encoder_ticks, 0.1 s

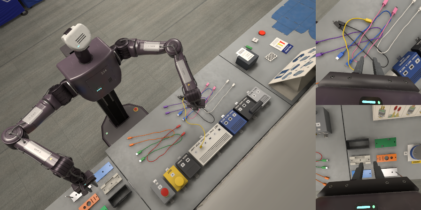R joints 126 70 -130 99 -70 4 -64, 517 -411 212, 24 0 -97, 0 -100 0, 30. L joints 99 42 -120 72 -80 3 71, 540 385 116, -7 25 -97, 75 65 11, 26. Torso joints 760. Base. Camera 947 -147 1438, -40 24 -88, 66 74 -10
3484,2845,571,3170,1253,2099,1325,30,3172,2526,686,2873,1139,2079,2859,26,760,0,0,2048

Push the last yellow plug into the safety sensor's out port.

3484,2845,571,3170,1252,2099,1326,30,3161,2607,713,2920,1161,2060,2960,26,760,0,0,2048
